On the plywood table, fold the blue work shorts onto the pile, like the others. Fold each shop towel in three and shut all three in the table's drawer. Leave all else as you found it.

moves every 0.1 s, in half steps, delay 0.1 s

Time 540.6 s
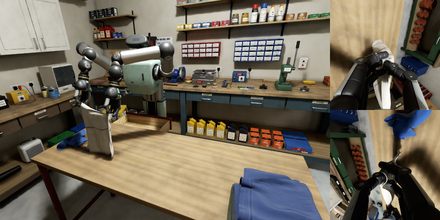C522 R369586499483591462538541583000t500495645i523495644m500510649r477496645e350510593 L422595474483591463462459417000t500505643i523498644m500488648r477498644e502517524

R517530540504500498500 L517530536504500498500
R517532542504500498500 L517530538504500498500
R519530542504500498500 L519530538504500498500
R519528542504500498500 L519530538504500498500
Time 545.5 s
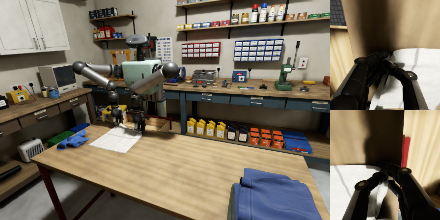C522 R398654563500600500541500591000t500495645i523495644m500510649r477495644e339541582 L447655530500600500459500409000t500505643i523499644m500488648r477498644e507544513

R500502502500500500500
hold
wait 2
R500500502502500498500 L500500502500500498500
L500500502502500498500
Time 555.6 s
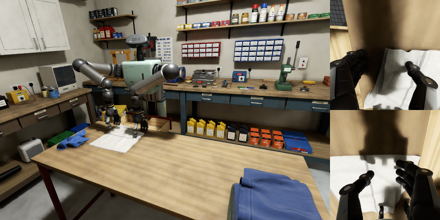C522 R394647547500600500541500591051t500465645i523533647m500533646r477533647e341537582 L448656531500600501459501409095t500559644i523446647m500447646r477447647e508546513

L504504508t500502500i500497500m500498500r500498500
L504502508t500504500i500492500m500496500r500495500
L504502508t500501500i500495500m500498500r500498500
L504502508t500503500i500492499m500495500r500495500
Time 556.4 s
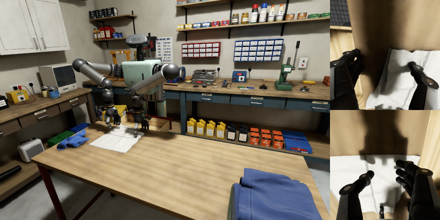C522 R394647547500600500541500591051t500465645i523533647m500533646r477533647e341537582 L449656533500600501459501409109t500566644i523436647m500439647r477439647e508546513

Li500503500
Lt500499501
Lt500498501
L500498502t500494501i500502500m500504500r500503500
R500500500 L500492498t500490501i500505500m500507500r500507500
R498498498 L498480494t500487501i500508500m500510500r500510500
R498498496 L494468490500502500500t500489500i500510500m500505500r500510500
R496498494 L492466486498502500500t500492500i500511500m500506500r500510500
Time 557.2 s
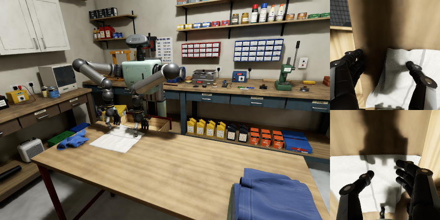C522 R394647547500600500541500591051t500465645i523533647m500533646r477533647e341537582 L449654532500600501459501409096t500558645i523443646m500445647r477445647e509545513

R494498490 L490470480t500494500i500512500m500507500r500511500
R488498480 L486476474t500494500i500512500m500510500r500511500
R484500472 L481482466t500493500i500512500m500511500r500512500
R481500468 L479488460t500492500i500505500m500511500r500505500
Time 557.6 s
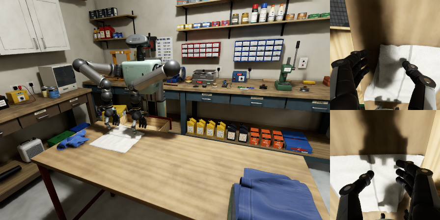C522 R393646544500600500541500591051t500465645i523533647m500533646r477533647e341537582 L447648527500600500459500409079t500550645i523457646m500454646r477458647e509541514

R481500462 L475488454t500492500i500505500m500505500r500505500
R479498460 L475490454t500491500i500504500m500505500
R479498462 L477494456t500495500m500504500e476494500
R481500464 L479500458r500503500
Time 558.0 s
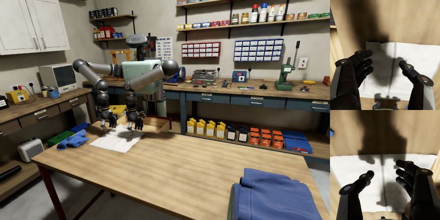C522 R389646535500600500541500591051t500465645i523533647m500533646r477533647e342538581 L442646517500600501458501409062t500542645i523464646m500463647r477465647e507541514

R483504466 L477504458m500501500r500501500
R483508468 L479508458t500496500m500501500
R483510468 L479514460t500494499i500503500m500503500r500502500
R486510470 L481516462t500499500i500501500m500501500r500499500
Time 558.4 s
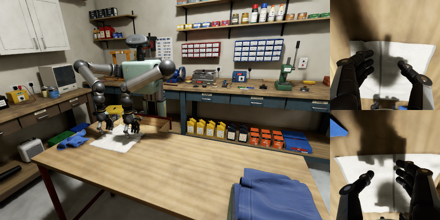C522 R385648528500600500541500591051t500465645i523533647m500533646r477533647e344540579 L437647508500600501458501409056t500539645i523466647m500465647r477467647e502541514

R488510474 L483514466t500499500r500500499
R490508478e516506488 L486510474t500499500i500499500m500499500r500499500
R492504484 L490506482t500499500
R496500492 L494502490
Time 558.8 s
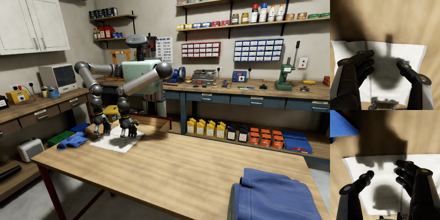C522 R382650521500600500541499591051t500465645i523533647m500533646r477533647e346542577 L434650500501600501458501409052t500537645i523467647m500467647r477467646e497544513

R498500500
hold
hold
hold
hold
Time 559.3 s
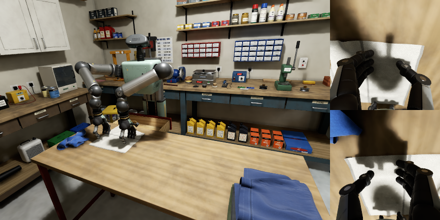C522 R381650520500600500541500591051t500465645i523533647m500533646r477533647e347542576 L433651498501600500458500409052t500536645i523466647m500466647r477466647e496544513

R500504504t500502500i500499500m500499500r500499500 L504504502t500498500i500502500m500502500r500502500
R500510506t500503500i500498500r500498500 L506510504t500497500i500501500
R502512506500502502500t500501500i500499500 L506514504t500492498i500504499m500504499r500504499
R502512506i500499500m500499500r500499500 L506514504t500498500i500501500m500501500r500501500
R500512506 L508512504
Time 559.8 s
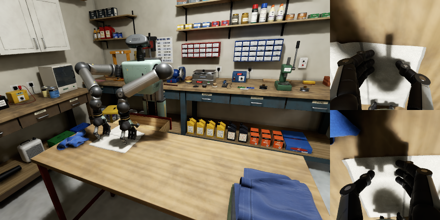C522 R381652521500600500541500591049t500466645i523532647m500533646r477532647e347543576 L434653499500600500458500409048t500533645i523468646m500468646r477468647e497545513

R500512506 L506510504
L504506502t500502500
Lt500501500
hold
